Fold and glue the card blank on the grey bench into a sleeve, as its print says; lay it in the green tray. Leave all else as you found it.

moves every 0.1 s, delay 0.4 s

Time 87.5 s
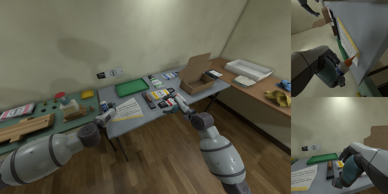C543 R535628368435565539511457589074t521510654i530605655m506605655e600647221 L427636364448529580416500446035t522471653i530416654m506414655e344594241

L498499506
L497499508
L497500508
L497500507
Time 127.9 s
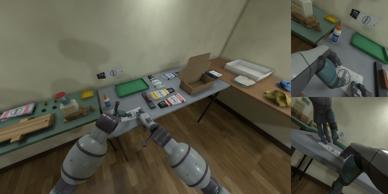C543 R492659355478586546462449577119t522486652i530630654m506630654e594650232 L462646360558567547580465451049t521477653i530408655m506407655e398647232

Ri500500499
Ri500501499
Ri500502499
hold
Ri500503498 Lm495483502
Ri500504498
hold
Ri500505498
Ri500505497
Ri500506497
hold
Ri500506497 Lm496484503
Ri500506497
Ri500506497
hold
Ri500501499
Ri500499500
Ri500499500 Lm495484503
hold
hold
hold
Rm499485502
hold
hold
hold
hold
Ri501501499
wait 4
Ri501502499
hold
hold
hold
Ri501503498
hold
Ri501504498
Ri501504498
Ri501505498
Lm495484504
Ri501505497
hold
Ri500505497m499485503
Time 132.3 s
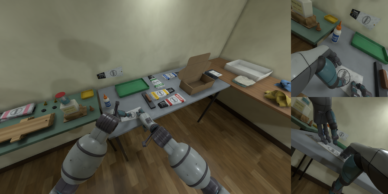C543 R492659355478586546462449577119t522486652i530631653m506631654e594650232 L462646360558567547580465451049t521477653i530408655m506407655e398647232

hold
Ri500506497 Lm495484503
hold
hold
Ri500502499m499484502
Ri500499500 Lm495484502
hold
Rm499484502
Ri500501500
hold
hold
hold
Rm500484502
Ri500499500
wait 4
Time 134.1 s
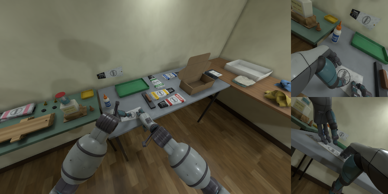C543 R492659355478586546462449577119t522486652i530630653m506631654e594649232 L462646360558567547580465451049t521477653i530408655m506407654e398647232

hold
hold
Ri500501499
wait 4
Ri500502499
Lm496484503
hold
Ri501503498
hold
Ri500504498
Ri500505497
hold
Ri500505497
Ri500506497 Lm495484503
hold
hold
Ri501506497
hold
Ri500504498
Ri500499500
Rm499484502
Ri500499500
hold
Ri500501500
hold
hold
hold
Rm499484503
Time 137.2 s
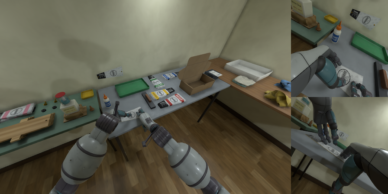C543 R492659355478586546462449577119t522486652i530629654m506630654e594650232 L462646360558567547580465451049t521477653i530408655m506407654e398647232

hold
hold
Ri500499500
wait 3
Rm500485502
hold
hold
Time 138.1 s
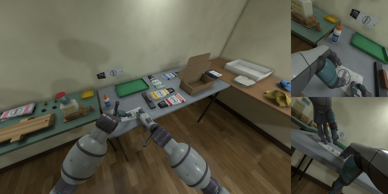C543 R492659355478586546462449577119t522486652i530629654m506630654e594650232 L462646360558567547580465451049t521477653i530408655m506407654e398647232

Ri500502499
Rm499485501
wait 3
Rm500485502
hold
Ri500503498 Lm495483503
Ri500504498
Rm500486502
Ri500505498
Ri500505497
Ri500506497
hold
Ri500506497
Ri500506497
Ri500506497
Ri500506497
Ri500503498
Ri500499500m499485502
hold
Rm499484502
hold
Ri501501500
hold
hold
